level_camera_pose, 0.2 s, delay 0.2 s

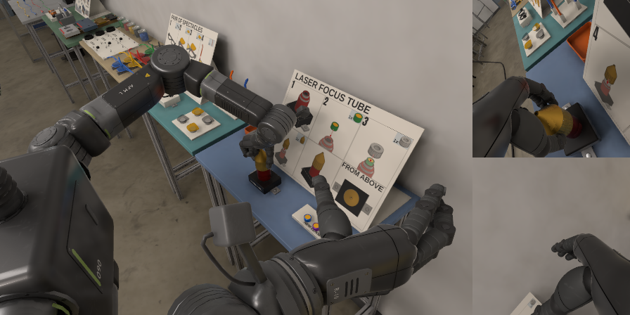R 111 285 242, 36 18 92, 93 -6 -35, 96, tips 15 -12 123, 21 106 124, 4 106 125, -13 107 122, -28 104 102. L -17 659 718, 0 100 0, 58 0 -82, 40, tips 15 -18 125, 24 -73 126, 6 -74 126, -10 -43 56, -22 -42 51. Base. Camera 756, -10 66 74, 99 14 0
R528571310536518592593494465096t500500500i500500500m500500500r500500500l500500500 L496665430500600500558500418040t500500500i500500500m500500500r500500500l500500500 B500500500

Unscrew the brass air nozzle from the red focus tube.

L496665430500600500488500401049t499505500i500494500m500494500r500501501l500501501
